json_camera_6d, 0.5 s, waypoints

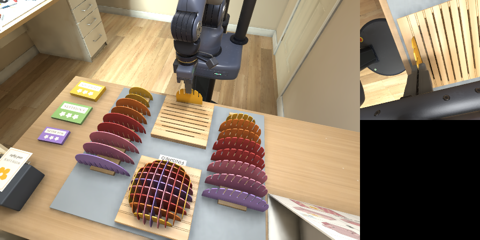R 32 -111 691, 7 62 78, -25 77 -59, 1. Base. Camera 1441, 2 -60 -80
{"arm": {"position": [0.032, -0.111, 0.691], "rotation": [0.966, 0.156, -0.206, -0.250, 0.769, -0.589], "gripper": 0.001}, "base": [0.000, 0.000, 0.000]}

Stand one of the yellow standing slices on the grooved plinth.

{"arm": {"position": [0.032, -0.103, 0.701], "rotation": [0.968, 0.185, -0.172, -0.251, 0.773, -0.583], "gripper": 0.000}, "base": [0.000, 0.000, 0.000]}
